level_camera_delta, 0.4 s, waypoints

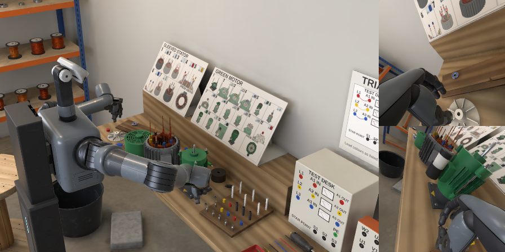R 37 1246 1618, 0 100 -1, 6 1 100, 0, tips 17 35 108, 25 55 109, 6 45 63, -14 43 56. L -383 1173 2236, 0 100 -1, -22 -1 -98, 36, tips 17 -20 123, 26 -73 125, 6 -73 125, -13 -40 67. Base. Camera 1292, 0 48 88, 100 0 0

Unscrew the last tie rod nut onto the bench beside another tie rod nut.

R494534499501525500500t502506497i499494496m500500500r500499500 L500500500500500500501t499500500i500501500m500500500r500500500 B500500500
